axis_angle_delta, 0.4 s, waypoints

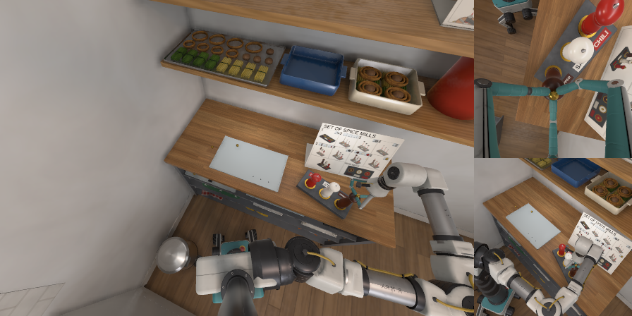R 247 -615 169, 0 0 -100, 77 -64 0, 13, tips 0 -12 167, 12 6 168, -11 7 168. Base. Camera 64 -19 1011, 48 -4 -87, -10 -100 -1

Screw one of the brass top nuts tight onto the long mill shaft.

position: 0.0 0.0 0.1; rotation: 0.00 0.00 -1.00 60.3; gripper: 0.0; thumb: 0.0 0.4 -0.2; index: -0.5 -0.1 -0.2; middle: 0.4 -0.2 -0.2
